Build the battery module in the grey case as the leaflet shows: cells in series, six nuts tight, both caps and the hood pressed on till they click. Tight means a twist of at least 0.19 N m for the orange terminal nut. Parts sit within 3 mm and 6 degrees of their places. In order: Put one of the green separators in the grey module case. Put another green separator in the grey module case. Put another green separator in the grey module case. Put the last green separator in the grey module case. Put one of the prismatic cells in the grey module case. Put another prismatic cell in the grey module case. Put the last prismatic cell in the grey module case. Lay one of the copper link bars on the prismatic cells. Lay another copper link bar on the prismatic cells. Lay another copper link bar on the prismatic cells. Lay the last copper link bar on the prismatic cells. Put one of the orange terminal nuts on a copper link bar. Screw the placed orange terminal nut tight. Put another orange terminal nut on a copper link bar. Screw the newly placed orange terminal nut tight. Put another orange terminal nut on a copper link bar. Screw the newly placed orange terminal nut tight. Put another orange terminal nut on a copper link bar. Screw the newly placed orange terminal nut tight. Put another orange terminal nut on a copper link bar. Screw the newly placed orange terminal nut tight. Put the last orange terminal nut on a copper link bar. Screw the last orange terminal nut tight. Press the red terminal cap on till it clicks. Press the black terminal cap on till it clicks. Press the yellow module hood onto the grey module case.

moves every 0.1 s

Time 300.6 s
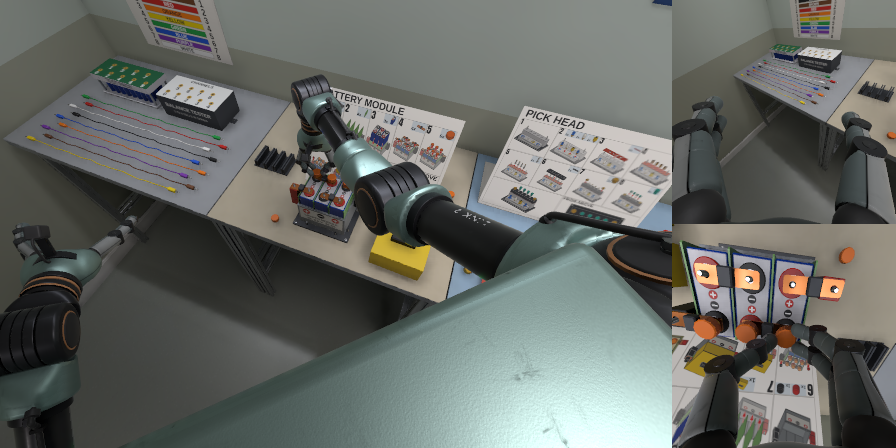C559 R487658387500600500405500532015t500484645i512516646m488516646e522594315 L389612313460537584591525532126t500575645i512426647m488426647e425624193

R500499499501559500500
R500499499501560500500
R500499499501560500500
R500499500500560500500
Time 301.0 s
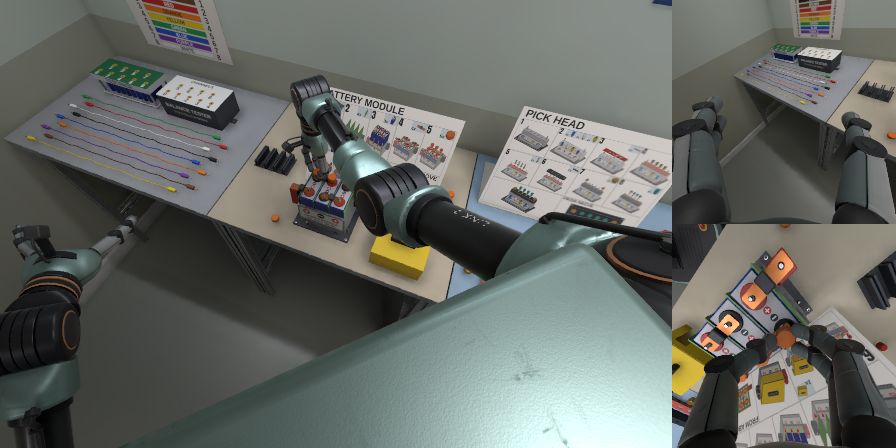C559 R487658387501600500462500593015t500484645i512516646m488515646e522594315 L389612313460537584591525532126t500575645i512426647m488426647e425624193

R500500500500559500500
R500499500501559500500
R500499500501559500500
R500499501500559500500
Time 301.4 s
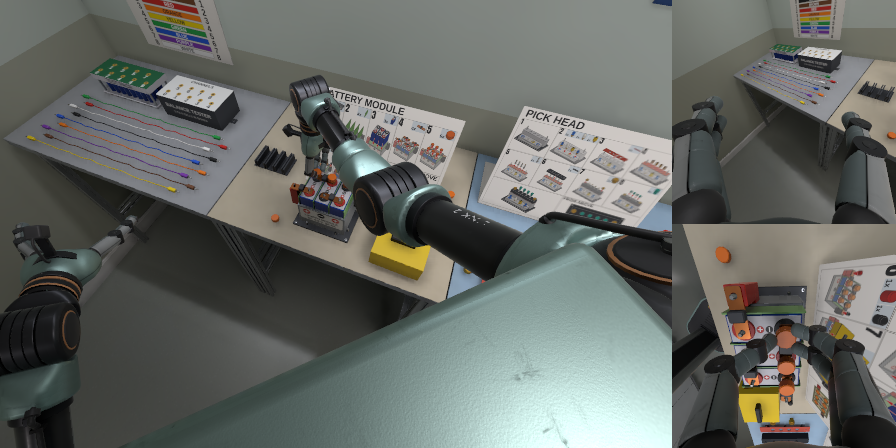C559 R487658387501600500545500589015t500484645i512516646m488516646e522594315 L389612313460537584591525532126t500575645i512426647m488426647e425624193

R500499501500559500500
R501499501501559500500
R501499501501559500500
R501500501501560500500
